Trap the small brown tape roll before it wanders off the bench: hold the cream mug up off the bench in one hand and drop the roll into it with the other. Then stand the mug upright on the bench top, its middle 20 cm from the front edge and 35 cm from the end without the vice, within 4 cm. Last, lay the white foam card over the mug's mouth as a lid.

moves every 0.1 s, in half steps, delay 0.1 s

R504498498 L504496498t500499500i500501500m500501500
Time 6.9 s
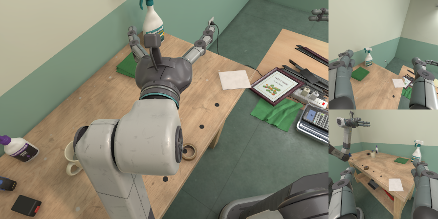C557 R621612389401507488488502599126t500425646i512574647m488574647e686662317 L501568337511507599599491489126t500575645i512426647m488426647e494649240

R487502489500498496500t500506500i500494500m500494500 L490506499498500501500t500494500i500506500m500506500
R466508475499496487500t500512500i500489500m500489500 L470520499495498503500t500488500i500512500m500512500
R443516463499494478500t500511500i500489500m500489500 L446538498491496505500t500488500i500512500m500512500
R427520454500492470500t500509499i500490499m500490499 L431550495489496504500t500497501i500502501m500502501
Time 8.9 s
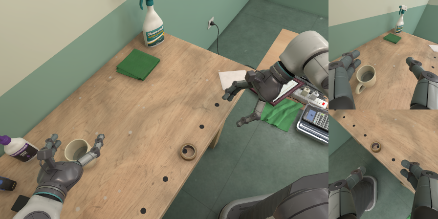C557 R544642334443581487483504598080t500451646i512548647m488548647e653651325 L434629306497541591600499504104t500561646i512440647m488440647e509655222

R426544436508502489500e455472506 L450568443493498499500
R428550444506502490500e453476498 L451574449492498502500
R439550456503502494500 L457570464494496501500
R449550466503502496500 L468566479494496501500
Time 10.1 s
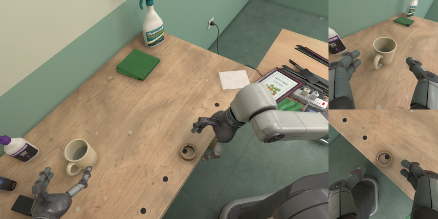C557 R522661320450586492485500599080t500451646i512548647m488548647e640646321 L420654296494547588600500507105t500561646i512440647m488440647e510655221

hold
R504494500 L503494496
L504492495
hold
hold
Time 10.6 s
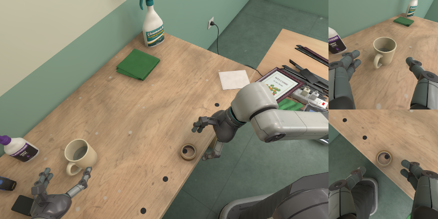C557 R522661320450586492485500599080t500451646i512548647m488548647e641646321 L420654296494547588600500507105t500561646i512440647m488440647e510655221

hold
R494512497 L501510515500504500500
R485528497t500504500i500498500m500498500e492488507 L500526534500506500500t500496500i500502500m500502500
R475544496499498498500t500503500i500499500m500499500e489482513 L498538551500506500500t500495500i500504500m500504500
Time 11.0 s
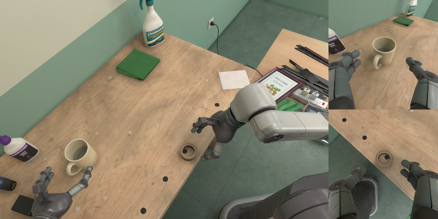C557 R521664320450587492485500599079t500452646i512548647m488548647e640646322 L420656299496547588600500504104t500561646i512440647m488440647e509655222

R471548498t500508500i500495500m500495500e487474518 L500542557500506500500
R474548494t500501500i500497500m500497500e484480509 L500540557500506500500t500499500i500501500m500501500
R477542495t500503500i500496500m500496500e485482506 L502534554t500494501i500504501m500504501
R481534494t500498500i500499500m500499500e486484503 L504526544500502500500t500501500i500499500m500499500
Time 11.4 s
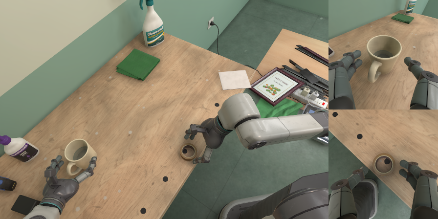C557 R515674319451587492484501599071t500456646i512544647m488544647e638642324 L420665311500547588600500501096t500556646i512443647m488443647e507656229

R486526496e487486505 L503518535t500496500i500505500m500505500
R494512497e492490502 L501506518t500502499i500500499m500500499
Lt500496500i500503500m500503500
R504500498502500499500m500501500 Lt500502500i500499500m500499500
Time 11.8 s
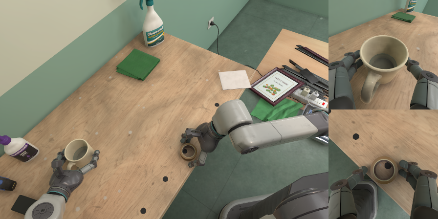C557 R513677319451587492484500599072t500455646i512544647m488544647e637640325 L420668316500547588600499500092t500555645i512446647m488446647e507657231

Rt500502500i500498500m500497500 Lt500499500i500502500m500502500
Rt500504500i500495500m500495500 Lt500497500i500504500m500504500
Rt500504500 Lt500496500
Rt500505500i500495500m500495500 Lt500496500i500504500m500504500
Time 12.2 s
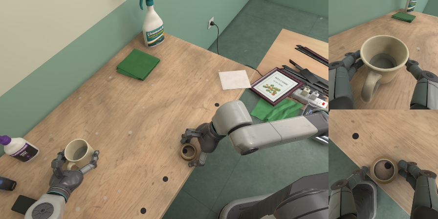C557 R513677319451587493484499599067t500458646i512540647m488543647e637640325 L420668315500547588600499500086t500552646i512449647m488449647e507657231

Rt500505500i500495500m500495500 Li500504500m500504500
Rt500505500i500495500m500495500 Lt500498500i500504500m500504500
Rt500505500i500495500m500495500 Lt500498500i500505500m500505500
Rt500505500i500495500m500495500 Lt500497500i500505500m500505500
Rt500501500i500499500m500495500 Lt500497500i500505500m500505500
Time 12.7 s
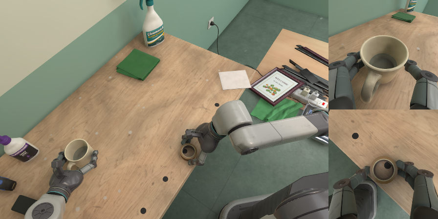C557 R513677319451587493484499599058t500463646i512536647m488541646e637640325 L420668315500547588600499500079t500550646i512453647m488453647e507657231

Rm500495500 Lt500497500i500505500m500505500
Rm500495500 Lt500497500i500499500m500499500
Rm500495500 Lt500498500i500502500m500502500
Rm500495500 Lt500492500i500507500m500507500
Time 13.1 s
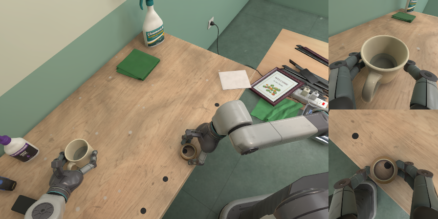C557 R513677319451587493484499599056t500464646i512536647m488538646e637640325 L420668315500547588600499500074t500548646i512456647m488456647e507657231

Rm500495500 Lt500486499i500512499m500512499
Lt500485499i500512499m500513499
Rm500495500 Lt500483498i500514498m500514498
Rt500504499i500497499m500498500
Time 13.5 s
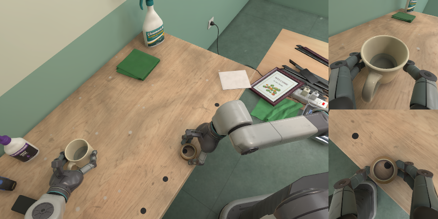C557 R513677319451587493484499599056t500463646i512536647m488537647e637640325 L420668316500547588600499500071t500546646i512458647m488458647e507657231

Rt500510498i500492498m500493499
Rt500516496i500488497m500489498
Rt500516496i500488498m500487498
R503496496t500516496i500487498m500487498 L504492498
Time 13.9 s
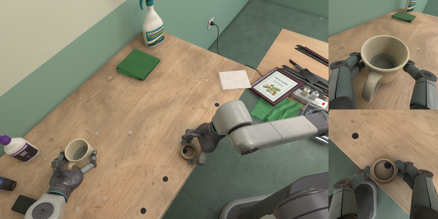C557 R513677319451587493484499599053t500465645i512534646m488536646e637640325 L420668316500547588600499500071t500546645i512458647m488458647e507657231

R502488499498500501500 L509474500501502502500
R502476499 L517454502
R502466504 L539440508501504502500e503500496
R500460509 L562440514500508500500e513508495
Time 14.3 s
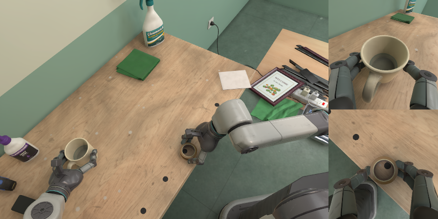C557 R512676319451587492484500599052t500466645i512534646m488536646e637640325 L421665316501547588600500499071t500546645i512458647m488458647e507657230

R498456517 L580456520500510500500
R496454525 L588472522500510500500
R492456534498498501500e487456526 L592488522500512500500
R491458542499498503500e490448531 L592492522500512500500
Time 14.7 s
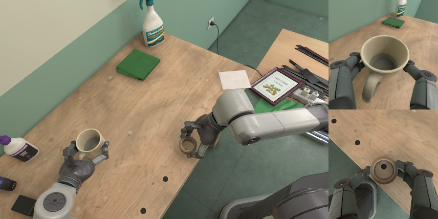C557 R511667323451587492484500599052t500466645i512534646m488536646e635634329 L438656320506547588600500493071t500546645i512458647m488458647e514660227

R489462550e487454523 L592498527500514500500
R489466550 L591496528502514499500
R488468552501498502500 L590496530502514499500e530516504
R490468553e486460512 L587494534502516499500e524514507
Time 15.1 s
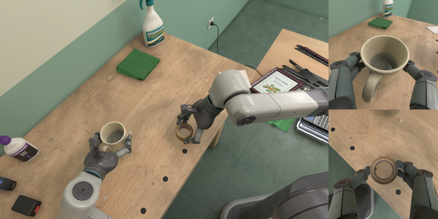C557 R509660334450586491483500599052t500466645i512534646m488535646e632626332 L456656326514547587599500484071t500546645i512458647m488458647e521663226

R493466550499500503500e490450519 L587494539500518500500e516510509
R497464549499502503500e493456516 L586492540500518500500e509506509
R500458546499504503500e491466509 L585488542500518500500e505506513
R503454542501504502500 L583488543500520500500e499506519
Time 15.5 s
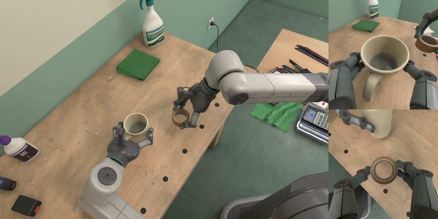C557 R507654344449586491483500599052t500466645i512534646m488535646e631618336 L474656334524547585596500473071t500546645i512458647m488458647e525665227

R507450537502506504500 L580488545500520500500
R512448534500508504500 L581488547500520500500
R515446528499508503500e508468518 L580486550500522500500
R516448521501508502500e511458524 L578484551500522500500
